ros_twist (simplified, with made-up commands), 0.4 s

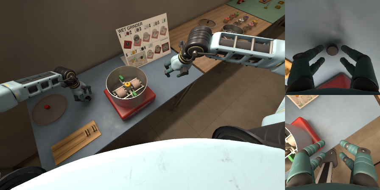R 448 -236 255, 30 0 -95, -16 -99 -5, 34, tips 18 -25 131, 19 25 131, -19 25 131, -19 -25 131. L 521 293 48, 0 0 -100, 95 -31 0, 41, tips 19 28 131, 19 -29 131, -19 -29 131, -19 29 131. Base. Camera 118 -12 677, 47 -9 -88, -19 -98 0

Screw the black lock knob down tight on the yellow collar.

right_twist: {linear: {x: 0.000, y: 0.000, z: 0.000}, angular: {x: 0.00, y: 0.00, z: 0.00}}
right_gripper: {position: 0.035}
right_thumb: {thumb_x: 0.000, thumb_y: 0.000, thumb_z: 0.000}
right_index: {index_x: 0.000, index_y: 0.000, index_z: 0.000}
right_middle: {middle_x: 0.000, middle_y: 0.000, middle_z: 0.000}
right_ring: {ring_x: 0.000, ring_y: 0.000, ring_z: 0.000}
left_twist: {linear: {x: 0.002, y: 0.000, z: -0.045}, angular: {x: 0.00, y: 0.00, z: 0.00}}
left_gripper: {position: 0.027}
left_thumb: {thumb_x: 0.000, thumb_y: -0.017, thumb_z: -0.004}
left_index: {index_x: 0.000, index_y: 0.024, index_z: -0.005}
left_middle: {middle_x: 0.000, middle_y: 0.023, middle_z: -0.005}
left_ring: {ring_x: 0.000, ring_y: -0.025, ring_z: -0.005}
cmd_vel: {linear: {x: 0.000, y: 0.000}, angular: {z: 0.000}}
